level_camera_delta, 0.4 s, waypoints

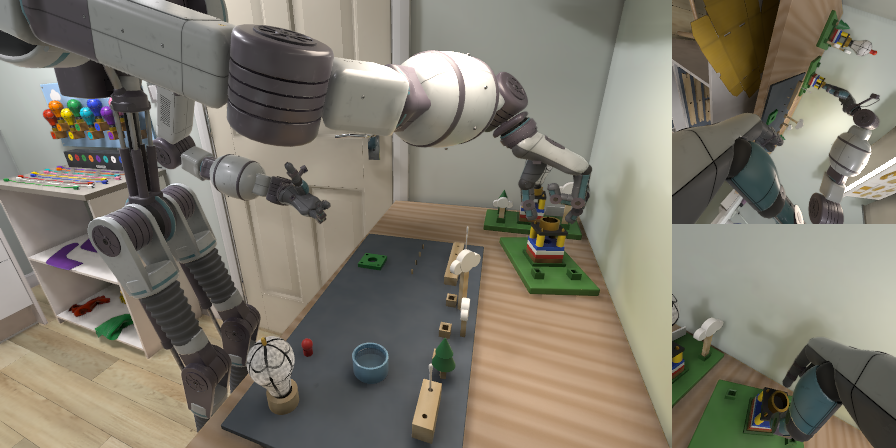R 416 291 655, 4 100 -1, 89 -4 -46, 29, tips 21 24 153, 22 92 155, 9 55 89. L -96 269 869, 10 -62 -77, -60 -66 45, 119, tips 21 14 152, 30 -130 154, 6 -130 154. Base. Camera 415, -3 40 92, 100 7 0

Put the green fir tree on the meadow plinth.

R493495493500500500497t500502500i500497500m500500503 L500500500t500500500 B500500500
